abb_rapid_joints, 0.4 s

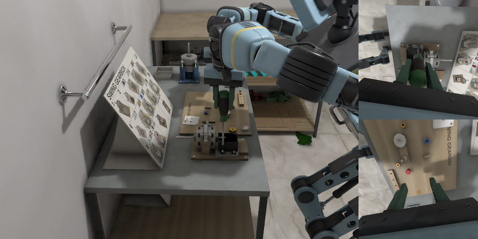R joints 135 56 -90 113 -82 96 -29, 482 -269 126, 0 0 -100, 100 -6 0, 52. L joints 155 25 -104 98 117 -86 143, 495 92 200, -1 0 -100, 97 -26 -1, 33. Torso joints 289. Base. Camera 596 1053 721, 3 -86 -51, -100 -2 -3
T_ROB_R: MoveAbsJ [134.6,55.7,-90.1,112.7,-81.5,95.5,-29.2], vmax, fine, tool0;
T_ROB_R: g_MoveTo 51.6;
T_ROB_L: MoveAbsJ [154.8,25.1,-104.2,97.8,117.3,-86.5,143.3], vmax, fine, tool0;
T_ROB_L: g_MoveTo 32.6;
Set_torso [288.5];
Set_base [0.0,0.0,0.0];

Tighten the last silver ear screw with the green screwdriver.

T_ROB_L: MoveAbsJ [154.3,25.1,-104.4,98.1,116.9,-86.2,143.4], vmax, fine, tool0;
T_ROB_L: g_MoveTo 0.0;
Set_base [-0.2,0.0,0.0];
